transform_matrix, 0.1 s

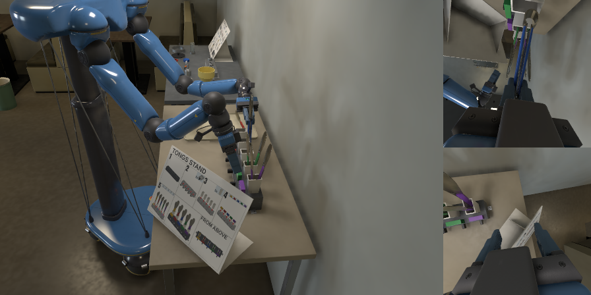R 654 -458 330, 38 -17 -91, 20 -95 26, 71. L 682 -112 304, 23 -92 -31, 97 23 4, 15. Base. Camera 699 -1289 992, -9 81 -58, 99 14 4
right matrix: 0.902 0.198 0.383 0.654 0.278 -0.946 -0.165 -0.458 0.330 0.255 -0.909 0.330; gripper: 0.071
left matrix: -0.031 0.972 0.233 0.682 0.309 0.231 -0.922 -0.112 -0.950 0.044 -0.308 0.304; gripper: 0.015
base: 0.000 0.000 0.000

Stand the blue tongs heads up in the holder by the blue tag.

left matrix: -0.070 0.969 0.235 0.683 0.279 0.245 -0.928 -0.121 -0.958 0.001 -0.288 0.298; gripper: 0.007
